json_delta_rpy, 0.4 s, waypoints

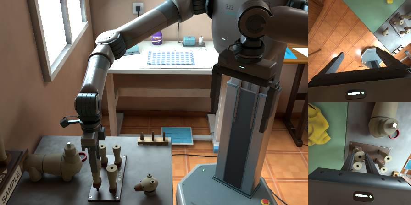R 735 -212 128, 0 0 -100, -78 -63 0, 39. L 597 232 457, 0 0 -100, 0 -100 0, 128. Base. Camera 1258 498 920, -66 -54 -52, -64 77 0

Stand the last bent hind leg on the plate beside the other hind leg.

{"right": {"position": {"x": -0.3, "y": 0.3, "z": -9.3}, "grip": 0.24}, "left": {"position": {"x": -0.1, "y": -0.8, "z": 0.2}, "rotation": {"roll": 0.0, "pitch": -0.1, "yaw": 0.0}}, "base": {"forward": -0.1, "left": -0.1, "turn_left": 0.1}}
